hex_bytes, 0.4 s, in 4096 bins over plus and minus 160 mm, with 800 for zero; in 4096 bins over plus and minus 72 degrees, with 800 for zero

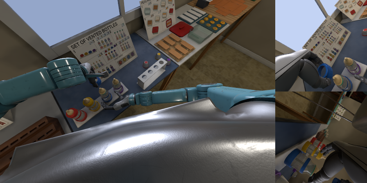R -164 524 201, -76 27 59, -61 0 -79, 84, tips 15 -2 125, 21 97 125, 4 96 125. L -215 402 248, 0 100 0, 41 0 -91, 47, tips 16 -14 124, 21 -76 125, 4 -76 126. Base. Camera 646, 0 91 42, 100 0 0

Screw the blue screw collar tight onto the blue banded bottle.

9438088557FF8087FA1F4800800800800800800800800800800800800800800800AAA800800800800800800800800800800800800
